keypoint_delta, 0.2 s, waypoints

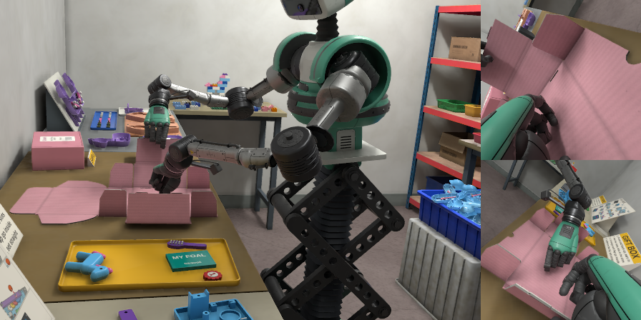R -217 381 1546, 1 99 -12, 14 -12 -98, 20, tips 16 16 107, 18 59 108, 6 44 75, -10 40 66, -21 39 60. L -191 494 1379, -34 94 -3, 15 2 -99, 27, tips 16 -18 106, 16 -76 107, 6 -43 74, -10 -41 66, -22 -39 60. Base. Camera 495, 2 25 97, 100 -6 0

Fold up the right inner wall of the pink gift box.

R498501501500499500499501509t500500500i501495500m500500499r500501501l501500501 L500514499504500493502500502t504502500i500497502m500500500r500500500l501500500 B500500500
